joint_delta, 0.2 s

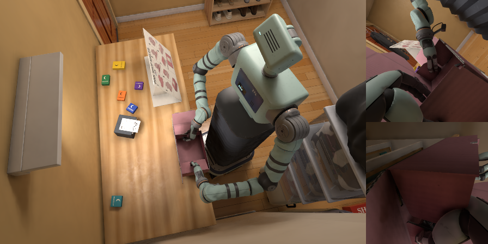R joints 19 27 -63 108 3 -67 16, 377 -43 27, 63 -31 -71, 37 93 -7, 0, tips 10 30 104, 17 39 104, 2 40 104. L joints 19 32 -18 84 118 -89 -63, 413 164 65, 13 -36 -92, 12 93 -35, 40, tips 12 -14 104, 17 -66 105, 3 -67 105. Torso joints 390. Base. Camera 539 344 1300, -14 -35 -93, -90 43 -2

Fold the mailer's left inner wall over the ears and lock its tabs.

R497498493483470517505500t507531484i498481489m502493496 L504504468544383521506492t501493500i500504500m500504500 B500500500
